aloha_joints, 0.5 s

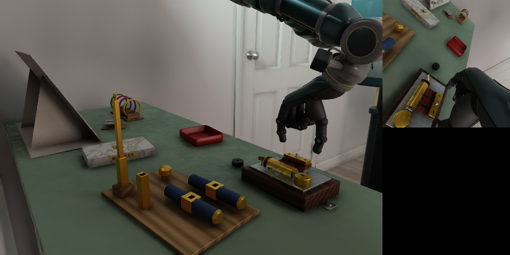R joints 109 6 -113 107 -74 102 5, 400 7 934, 1 0 -100, -2 -100 0, 44, tips 15 7 124, 15 87 125, 6 44 74, -10 41 66, -22 39 60. Torso joints 658. Base. Camera 905 354 1143, -55 -79 -29, -82 58 -2
[1.898, 0.100, -1.973, 1.862, -1.290, 1.783, 0.089, 0.45, 0.015, 0.007, 0.124, 0.015, 0.087, 0.125, 0.006, 0.044, 0.074, -0.010, 0.041, 0.066, -0.022, 0.039, 0.060, 0.658, 0.000, 0.000, 0.000]

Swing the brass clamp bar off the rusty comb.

[1.848, 0.093, -2.011, 1.852, -1.343, 1.743, 0.099, 0.34, 0.015, 0.013, 0.124, 0.015, 0.081, 0.125, 0.006, 0.044, 0.074, -0.010, 0.041, 0.066, -0.021, 0.039, 0.060, 0.658, 0.000, 0.000, 0.000]
